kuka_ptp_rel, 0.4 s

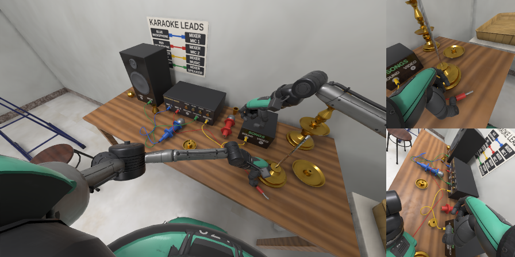R joints 70 48 -67 103 76 -67 1, 499 -110 224, -7 -7 -100, 64 76 -10, 17, tips 17 24 107, 17 69 108, 7 44 74, -10 40 66, -22 39 59. L joints 47 12 -80 87 49 -43 35, 357 -195 49, -32 -31 -90, -71 70 1, 18, tips 17 -24 107, 17 -70 108, 6 -44 74, -10 -40 66, -21 -39 59. Torso joints 320. Base. Head 14 45. Camera 102 20 595, 65 17 -74, 24 -97 -1

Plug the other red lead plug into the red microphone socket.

R: PTP_REL {A1 0.01, A2 -0.11, A3 -0.02, A4 -0.20, A5 0.02, A6 0.00, A7 -0.09}
R: GRIP(16.9)
L: PTP_REL {A1 -4.96, A2 -1.22, A3 -1.07, A4 -2.31, A5 -8.37, A6 3.05, A7 4.43}
L: GRIP(18.4)
